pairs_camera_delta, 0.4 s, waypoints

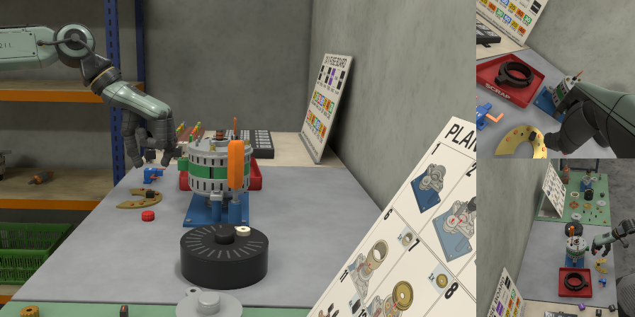R -174 1 920, 4 97 24, 100 -3 -6, 21, tips 19 27 149, 20 81 150, 8 52 90, -13 49 79. Base. Camera 323, 2 -97 -25

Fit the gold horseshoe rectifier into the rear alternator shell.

position x=-10 y=+26 z=+16 rotation rx=+0.1 ry=+0.1 rz=-0.5 grip=-5 thumb thumb_x=+0 thumb_y=+3 thumb_z=+0 index index_x=+0 index_y=-2 index_z=+0 middle middle_x=+0 middle_y=+0 middle_z=+0 ring ring_x=+0 ring_y=+0 ring_z=+1 | base forward=+0 left=+0 turn_left=+0.0
